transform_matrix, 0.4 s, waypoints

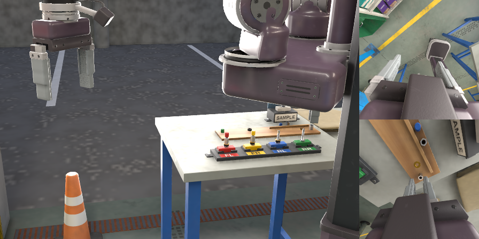R 111 -562 54, 0 0 -100, 43 -90 0, 24. L 323 431 357, 0 0 -100, 0 -100 0, 94. Base. Camera -262 970 562, 50 -80 -33, -85 -53 1
right matrix: 0.903 0.429 0.000 0.111 0.429 -0.903 0.001 -0.562 0.000 -0.001 -1.000 0.054; gripper: 0.024
left matrix: 1.000 0.000 -0.001 0.323 0.000 -1.000 0.001 0.431 -0.001 -0.001 -1.000 0.357; gripper: 0.094
base: 0.000 0.000 0.000

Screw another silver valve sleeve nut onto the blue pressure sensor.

right matrix: 0.911 0.413 0.004 0.116 0.413 -0.911 -0.006 -0.564 0.001 0.007 -1.000 0.035
left matrix: 1.000 0.000 -0.001 0.323 0.000 -1.000 0.000 0.431 -0.001 0.000 -1.000 0.357
